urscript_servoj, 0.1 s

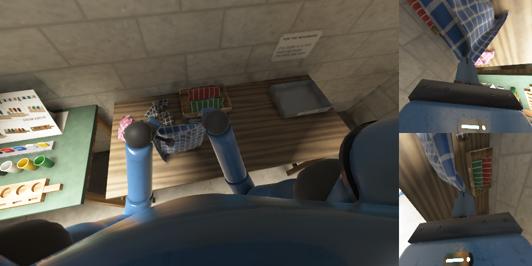R joints -24 0 141 -14 -108 106, 453 -110 361, 57 -1 -82, 82 -1 57, 3. L joints -23 0 141 -13 -107 59, 455 111 361, 57 -1 -82, -57 72 -40, 2. Torso joints 840. Base. Camera 94 -13 928, 47 -9 -88, -19 -98 0
servoj([-0.4119, 0.0031, 2.4528, -0.2518, -1.8779, 1.8457]) # right
rq_move(248) # right
servoj([-0.3963, 0.0039, 2.4524, -0.2275, -1.8745, 1.0350]) # left
rq_move(248) # left
set_torso([0.840])
set_base([0.000, 0.000, 0.0000])

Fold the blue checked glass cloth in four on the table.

servoj([-0.4124, 0.0204, 2.4755, -0.2715, -1.8461, 1.8333]) # right
rq_move(245) # right
servoj([-0.4013, 0.0209, 2.4723, -0.2479, -1.8419, 1.0273]) # left
rq_move(245) # left
set_base([0.000, 0.000, 0.0003])
